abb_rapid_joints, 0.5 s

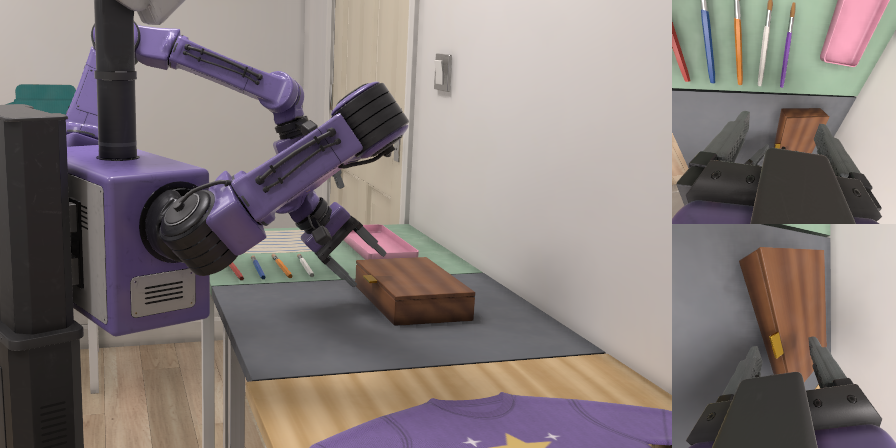R joints 132 28 56 130 -81 -96 62, 477 -127 79, 66 -28 -70, 64 -27 72, 68. L joints 159 17 34 104 -11 -57 120, 511 77 182, 28 -22 -93, 87 -36 34, 94. Torso joints 579. Base. Camera -530 -1329 508, 60 77 -22, 79 -61 3
T_ROB_R: MoveAbsJ [131.7,28.0,55.9,129.6,-81.2,-96.4,61.8], vmax, fine, tool0;
T_ROB_R: g_MoveTo 68.1;
T_ROB_L: MoveAbsJ [159.4,16.8,33.6,103.8,-11.4,-56.6,119.9], vmax, fine, tool0;
T_ROB_L: g_MoveTo 93.8;
Set_torso [579.5];
Set_base [0.0,0.0,0.0];

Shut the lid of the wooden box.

T_ROB_R: MoveAbsJ [142.4,28.2,64.3,132.4,-63.4,-102.0,61.2], vmax, fine, tool0;
T_ROB_R: g_MoveTo 93.5;
T_ROB_L: MoveAbsJ [159.3,16.7,33.5,103.8,-11.5,-56.4,119.9], vmax, fine, tool0;
Set_torso [580.6];
